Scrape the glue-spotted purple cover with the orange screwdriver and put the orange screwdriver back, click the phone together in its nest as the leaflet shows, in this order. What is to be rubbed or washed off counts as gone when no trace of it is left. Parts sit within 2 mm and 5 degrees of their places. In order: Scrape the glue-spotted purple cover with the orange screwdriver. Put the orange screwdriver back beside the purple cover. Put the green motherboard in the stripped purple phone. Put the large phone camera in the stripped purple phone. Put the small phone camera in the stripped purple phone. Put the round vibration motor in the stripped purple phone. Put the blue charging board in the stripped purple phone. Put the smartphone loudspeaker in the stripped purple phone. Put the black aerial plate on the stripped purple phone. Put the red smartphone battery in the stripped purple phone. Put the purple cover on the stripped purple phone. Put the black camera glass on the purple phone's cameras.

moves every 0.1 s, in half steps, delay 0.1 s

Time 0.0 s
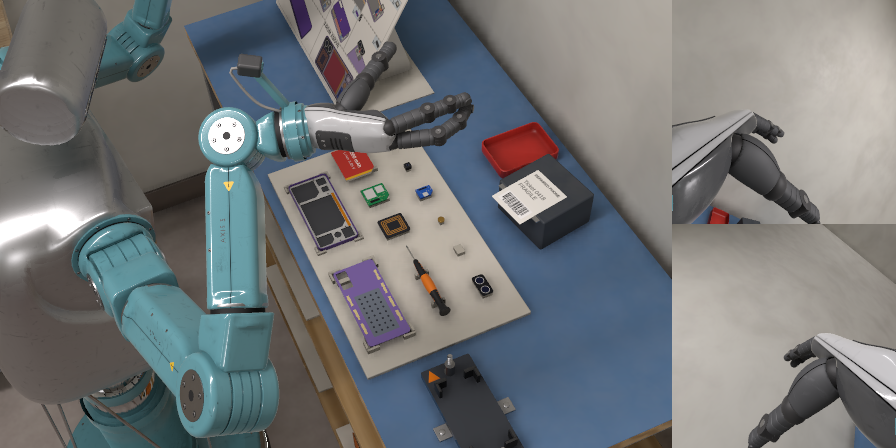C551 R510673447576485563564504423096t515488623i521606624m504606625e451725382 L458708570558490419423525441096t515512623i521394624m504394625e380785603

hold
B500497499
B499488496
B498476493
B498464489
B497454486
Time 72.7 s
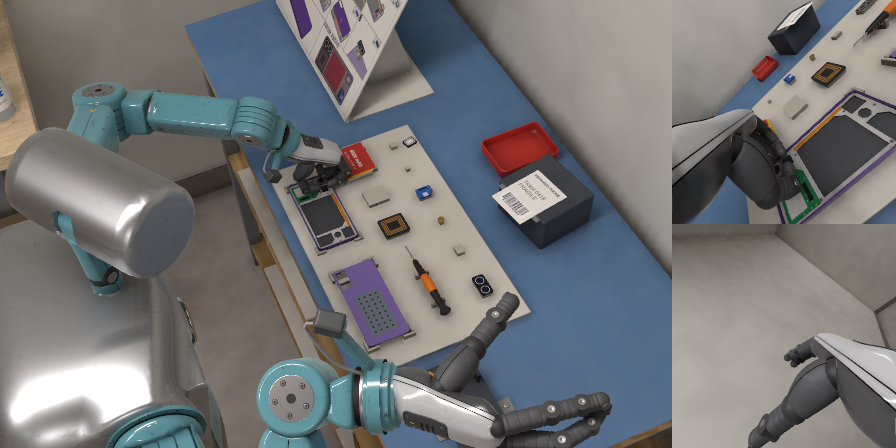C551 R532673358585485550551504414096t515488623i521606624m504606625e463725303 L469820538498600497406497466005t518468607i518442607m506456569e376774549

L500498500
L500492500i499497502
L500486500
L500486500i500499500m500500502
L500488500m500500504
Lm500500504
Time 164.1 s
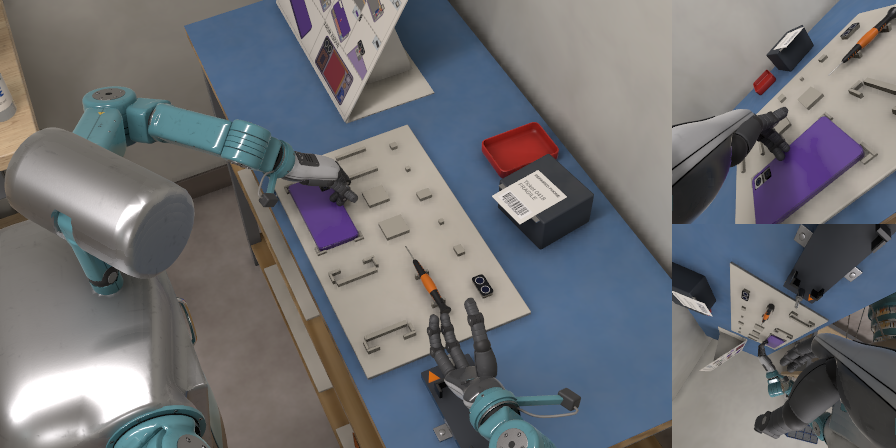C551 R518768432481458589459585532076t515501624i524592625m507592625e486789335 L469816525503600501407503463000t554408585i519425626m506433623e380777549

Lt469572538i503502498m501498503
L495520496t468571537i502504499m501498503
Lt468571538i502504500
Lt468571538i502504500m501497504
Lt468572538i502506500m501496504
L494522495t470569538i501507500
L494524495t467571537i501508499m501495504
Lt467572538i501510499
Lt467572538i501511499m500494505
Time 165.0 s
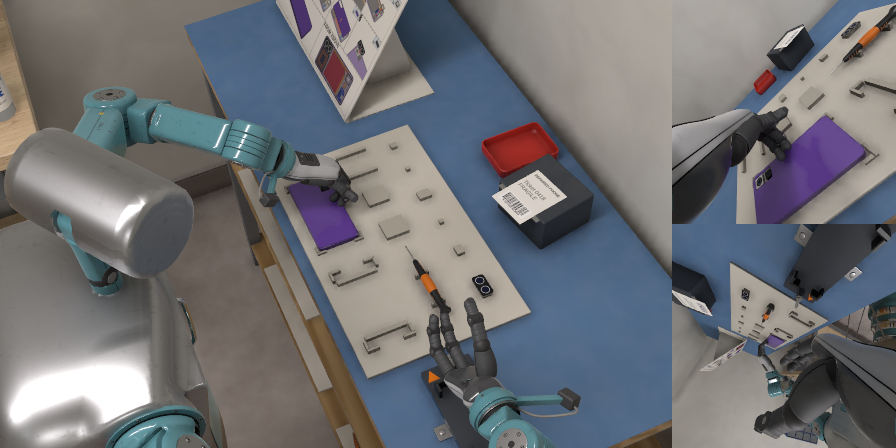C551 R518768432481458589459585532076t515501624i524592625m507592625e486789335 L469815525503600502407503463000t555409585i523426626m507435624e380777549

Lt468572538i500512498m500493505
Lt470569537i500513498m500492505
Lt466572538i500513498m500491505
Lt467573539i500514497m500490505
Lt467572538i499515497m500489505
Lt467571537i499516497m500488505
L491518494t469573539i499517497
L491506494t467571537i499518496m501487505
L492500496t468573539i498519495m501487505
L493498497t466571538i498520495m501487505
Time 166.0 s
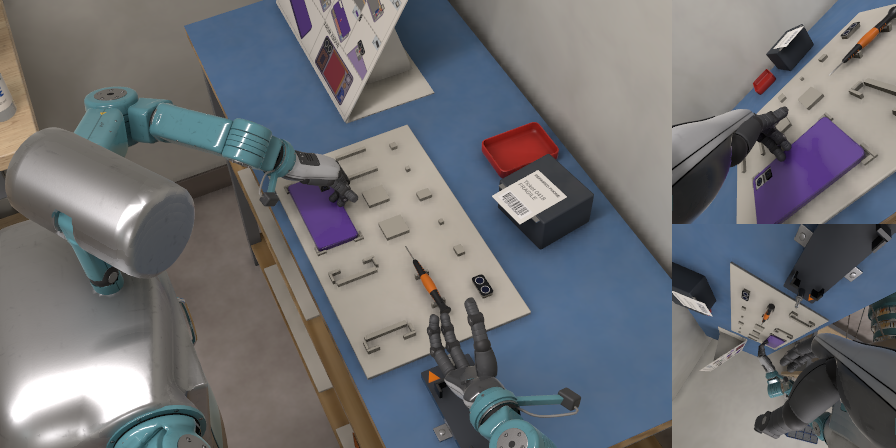C551 R519768432481458589459585532076t515501624i524592625m507592625e486789335 L469815525502600501407502463000t555409584i521426626m506432626e381777549

L493496497t469570538i499518496
L500492500t466572538i500494504m501492502
L503490501t468572538i499488505m501494501
L500488500t469571538i499489504m500503498
L499490498t470570538i499495502m500508497
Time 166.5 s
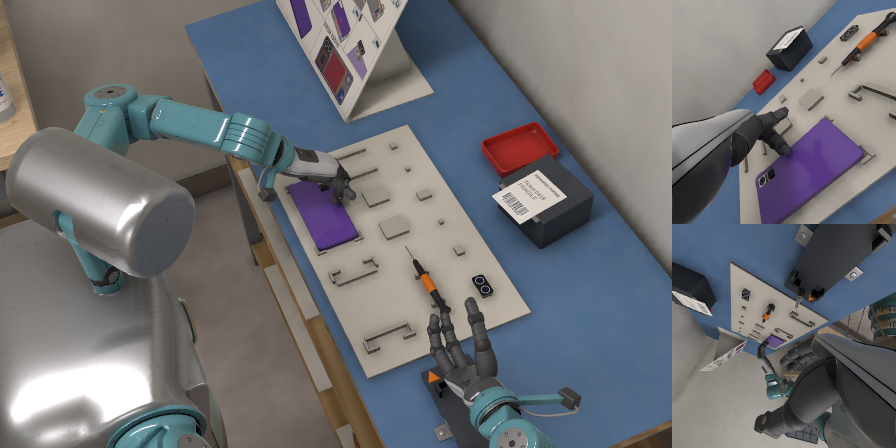C551 R518768432481458589459585532076t515501624i524592625m507592625e486789335 L468812524500600500407500463000t554409584i518427627m507421629e381776549

Lt470570538i500497502m499510497
Lt467572538i500500501m500507498
Lt468572538i500501500m500505498
Lt470570538m500505498
L508498494t467573538i500498500m500499499
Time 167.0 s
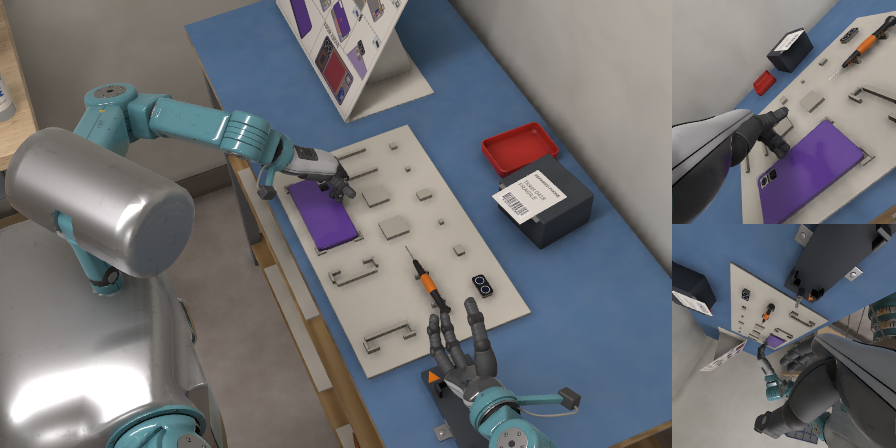C551 R518768432481458589459585532076t515501624i524592625m507592625e486789335 L468812524500600500407500463000t555409584i517423629m506430626e381775550

L520496486t470578538i500492500m500492500
L539492473t467586538i500489500m501486500
L556490458t468590538i500489498m501488499
L570486449t468588538
L576484445t469588539
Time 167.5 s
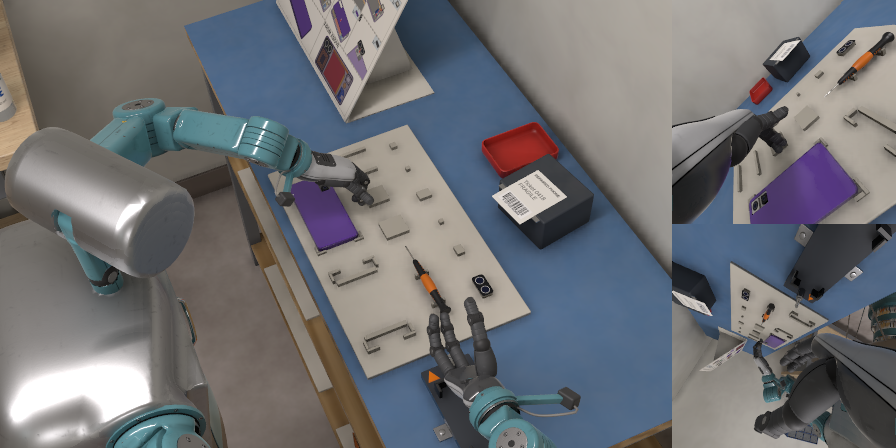C551 R518768432481458589459585532076t515501624i524592625m507592625e486789335 L478810517500600499407500463000t555409584i517410628m506417625e392782547

L576484445t467587538i500497499m500498500
L573486444t467587538
L560488453t468589538
L543490468t466589538
L525494483t469588538
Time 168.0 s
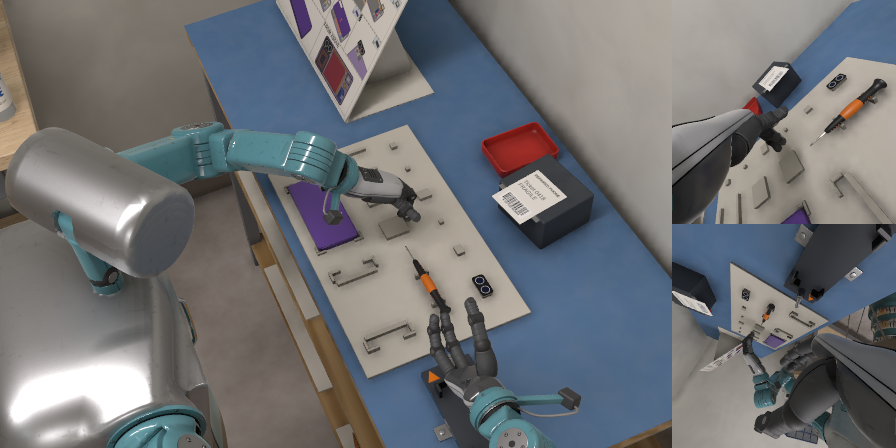C551 R519768432481458589459585532076t515501624i524592625m507592625e486789335 L497806503500600500407500463000t555409585i517408628m506415625e420787534

Lt468590538
L502500499t467589538
Lt467588538
Lt467589538
Lt471586538
Lt470585538i500498499
Lt467590538
Lt470588539i498496499
Lt494571538i501485496m501496500
Lt504550533i500468486m500474501
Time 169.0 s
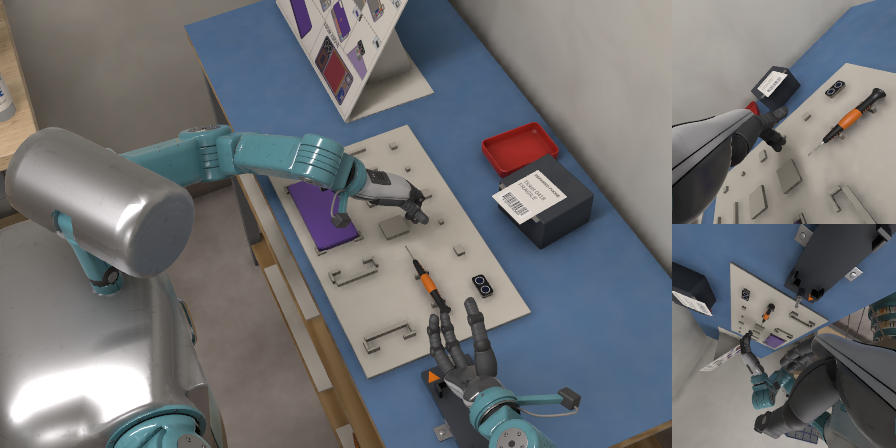C551 R518768432481458589459585532076t515501624i524592625m507592625e486789335 L498805502500600500407500463000t555409584i516406627m506414625e421787534

Lt522534519i502457476m500452492
Lt525512499i503462472m499447482
Lt508489483i503477480m499461478
Lt493478479i501491491
Lt486482486i504496496m500492492
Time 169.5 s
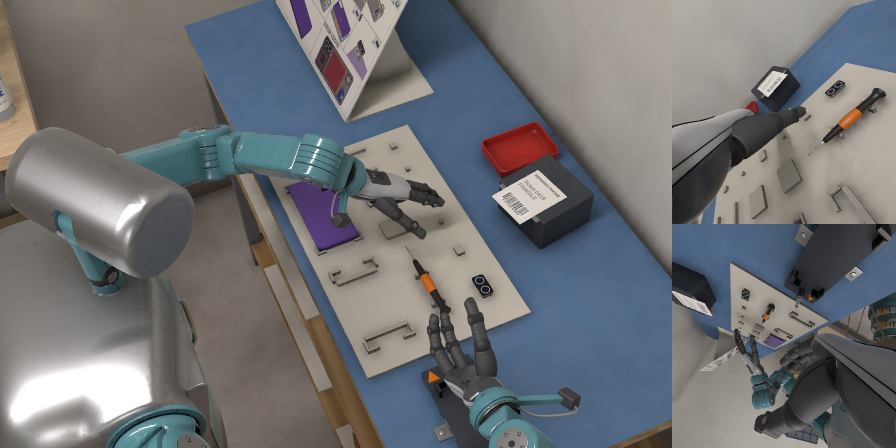C551 R518768432481458589459585532076t515501624i524592625m507592625e486789335 L498805502500600500407500463045t574418588i520361602m505355610e421787534

Lt489490495i504497496
Lt493495499i504499499
Lt511511508i502506507m500504504
Lt520540526i500518516m501517514
Lt505570541i499529521m501531519
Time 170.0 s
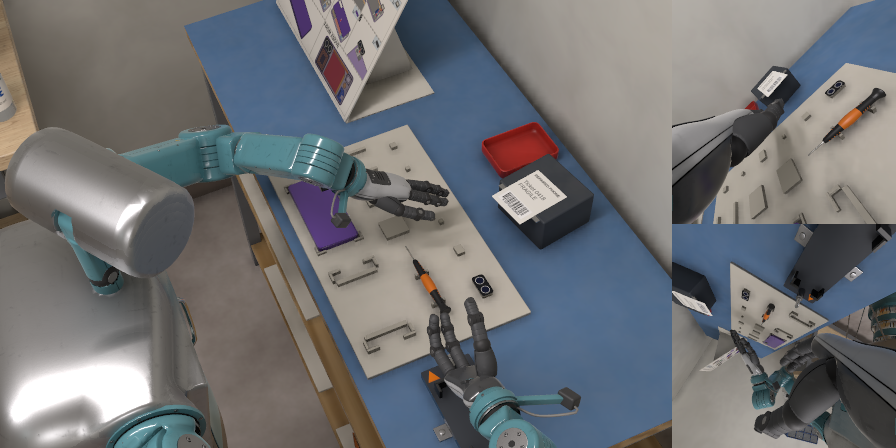C551 R518768432481458589459585532076t515501624i524592625m507592625e486789335 L498805502500600500407500463035t565405580i524362603m505350605e421787534

Lt464589541i499528517m502535517
Lt444573525m501529509
Lt452546507
Lt474523497i501503501
hold
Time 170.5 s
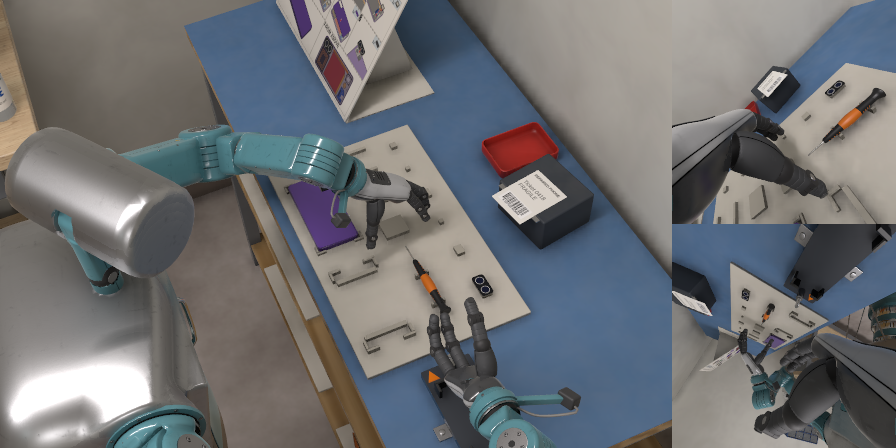C551 R518768432481458589459585532076t515501624i524592625m507592625e486789335 L498805502500600500407500463095t527502626i523393623m506392625e421787534

Lt494504499
hold
Lt498500500
Lt500498501i500506502m500503500
L503500498t500493501i500513501m500508500
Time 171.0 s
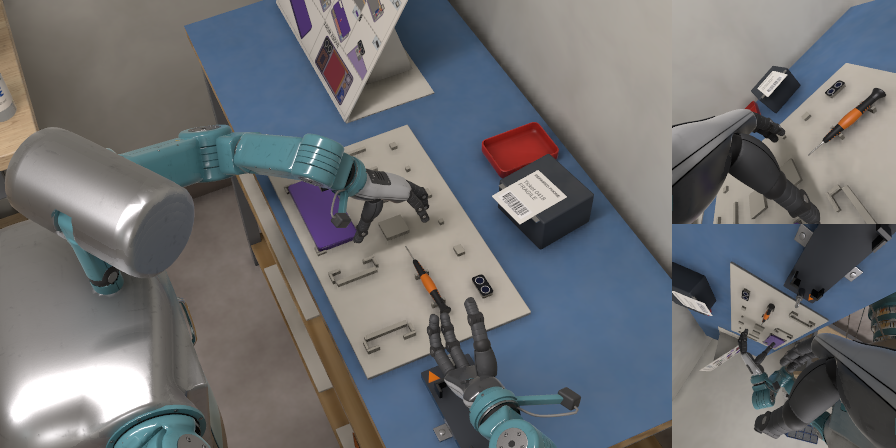C551 R518768432481458589459585532076t515501624i524592625m507592625e486789335 L498805502500600500407500463096t515512623i524394624m506393625e421787534

L507498495t500488501i500515501m500512500
L513498491t500488501i500511500m500512500
L518496487t500488500i500511500m500512500
L523496484t500488500i500512500m500512500
L526496482t500488500i500512500m500512500
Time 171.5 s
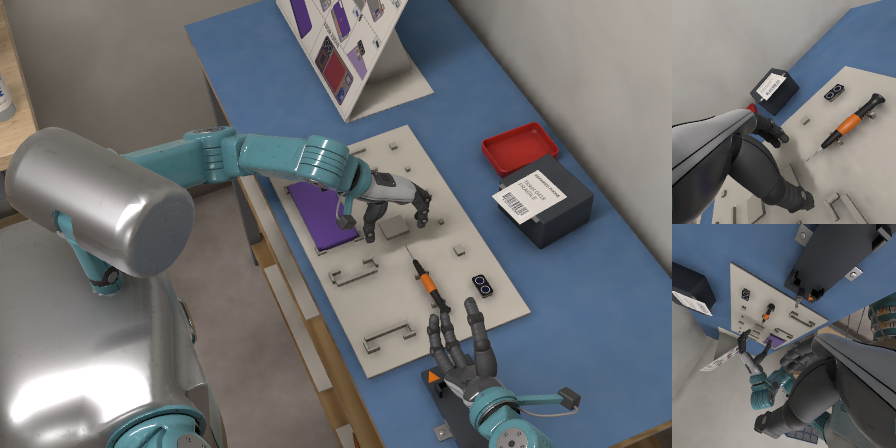C551 R518768432481458589459585532076t515501624i524592625m507592625e486789335 L501805500500600499407500463068t515496625i524415626m506411625e425787531

L533496477t500488500i500512500m500512500
L541496471t500490500i500512500m500512500e539488475
L555498464t500490500i500513500m500512500
L565498457t500490500m500512500
L569500452t500490500i500506500m500511500
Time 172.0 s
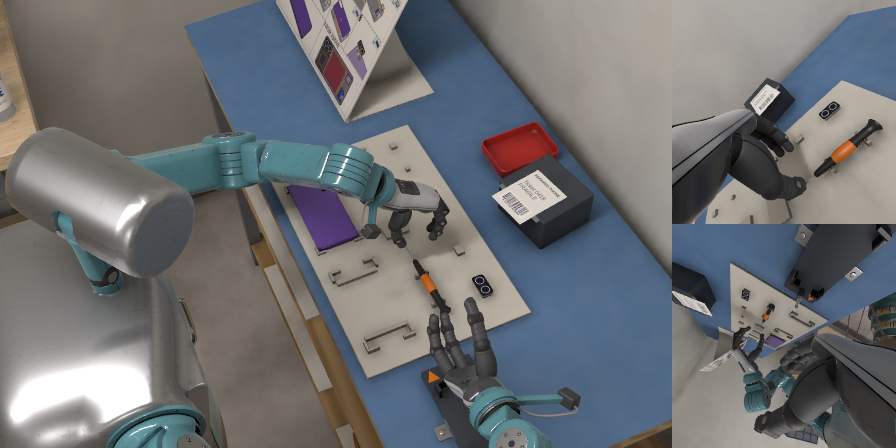C551 R518768432481458589459585532076t515501624i524592625m507592625e486789335 L513804493500600499407499463033t515479625i524434626m506430625e437784522

L567500453t500489500i500504500m500505500
L559506459t500496500m500504500
L550510467t500496500
L541516474t500497499i499502499m500504499
L531520478t500498500i499500500m500501500
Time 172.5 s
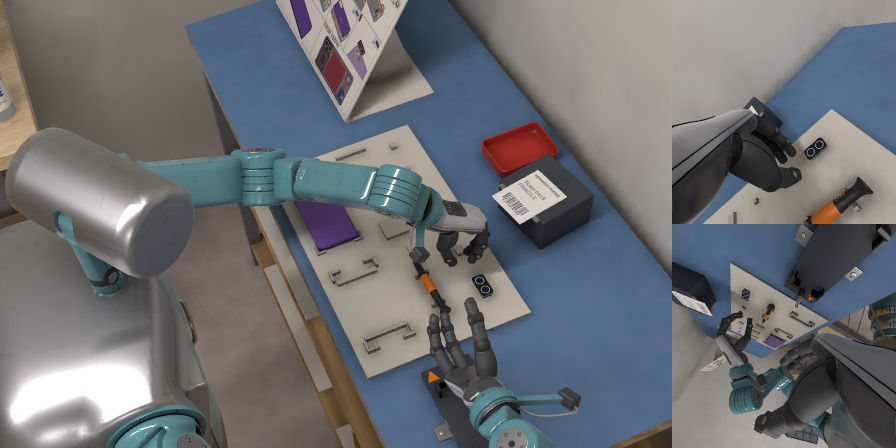C551 R518768432481458589459585532076t515501624i524592625m507592625e486789335 L529806482500600500407499463015t516469625i524440626m506439626e447780510

L525520483i500499500
L520518486
L515514490
L512510492
L507506495
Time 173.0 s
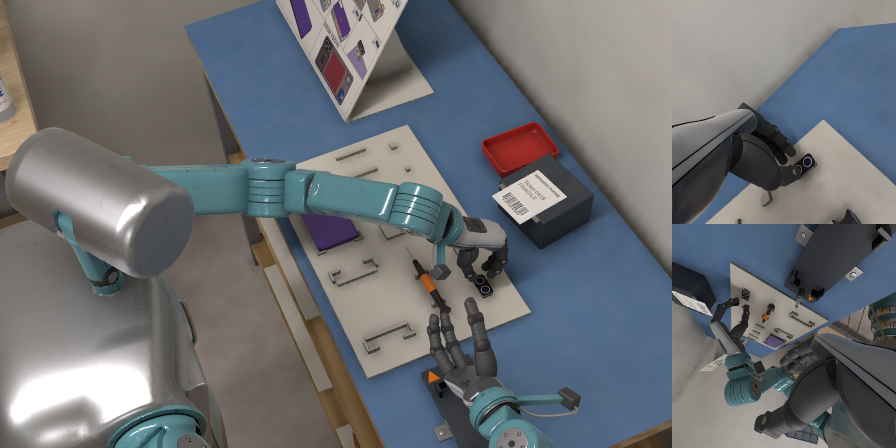C551 R518768432481458589459585532076t515501624i524592625m507592625e486789335 L534810478500600500407500463013t516467625i524439625m506440625e450780505

hold
hold
hold
L500506500
L500512500
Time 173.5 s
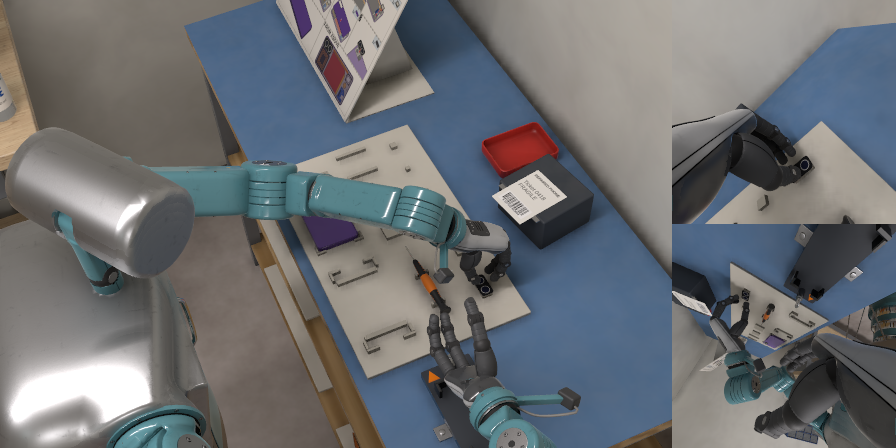C551 R518768432481458589459585532076t515501624i524592625m507592625e486789335 L535811478500600500407500463013t516467625i524439625m506440625e450780505

L498518501500498500500
L498520501
L500516500
L500508500
hold
